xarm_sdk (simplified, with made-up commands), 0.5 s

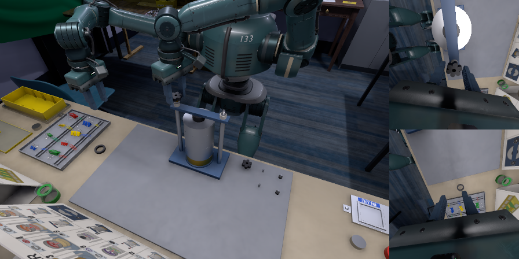R 473 -312 247, 1 1 -100, 100 0 1, 38. L 389 -72 279, -1 0 -100, 95 -32 -1, 41. Base. Camera 859 208 672, -64 -30 -70, -41 91 -2
right.set_servo_cartesian([472.6, -311.6, 246.8, 179.4, -0.5, 89.8])
right.set_gripper_position(290)
left.set_servo_cartesian([388.8, -72.4, 278.7, -179.5, 0.0, 71.3])
left.set_gripper_position(320)
base.move(0.0, 0.0, 0.0)

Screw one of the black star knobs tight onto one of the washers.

right.set_servo_cartesian([472.5, -311.8, 246.6, 179.4, -0.5, 89.7])
left.set_gripper_position(11)
base.move(0.0, 0.1, 0.0)
